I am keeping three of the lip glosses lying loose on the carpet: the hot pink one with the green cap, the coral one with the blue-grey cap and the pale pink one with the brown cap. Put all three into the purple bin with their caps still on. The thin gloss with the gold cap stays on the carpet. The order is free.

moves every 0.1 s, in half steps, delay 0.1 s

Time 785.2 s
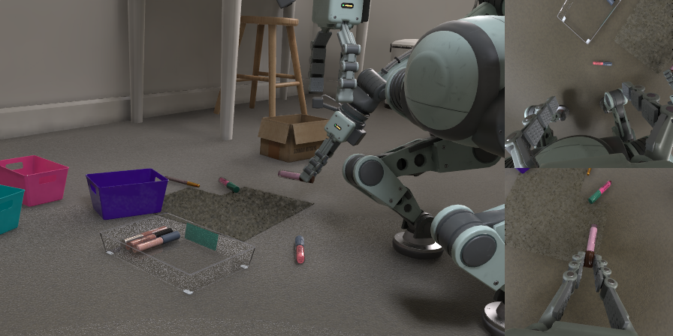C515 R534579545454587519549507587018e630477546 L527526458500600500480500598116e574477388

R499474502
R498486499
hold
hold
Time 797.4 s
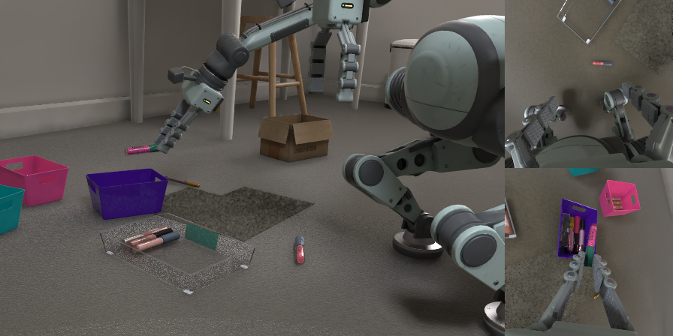C515 R451564529443582508462465585016e560474545 L527526458500600500480500598116e574477388

R475550477504490502500
R483552485502496501500
R493548492
R499540497
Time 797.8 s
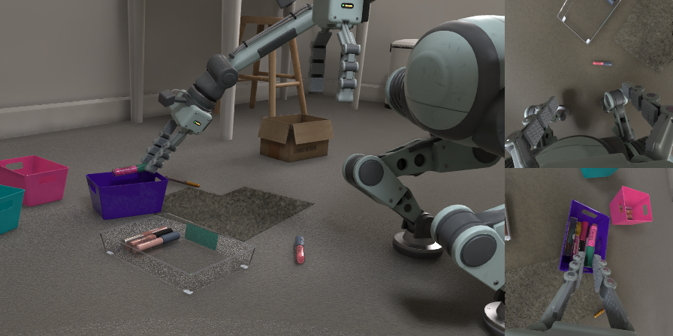C515 R446574525441581506456462581016e551474532 L527526458500600500480500598116e574477388

R501528498500500500511
R500514500
hold
hold
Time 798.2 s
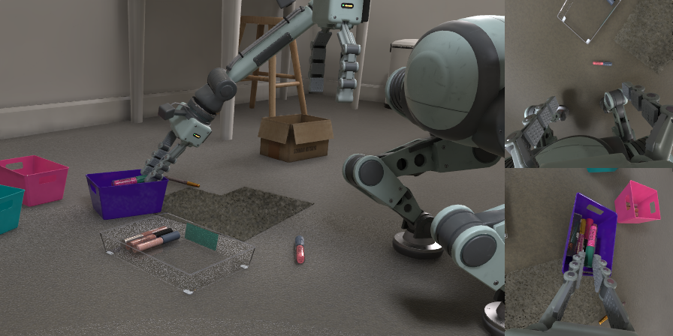C515 R446579524441581505456462581017e545472523 L527526458500600500480500598116e574477388

hold
R502500501
hold
hold
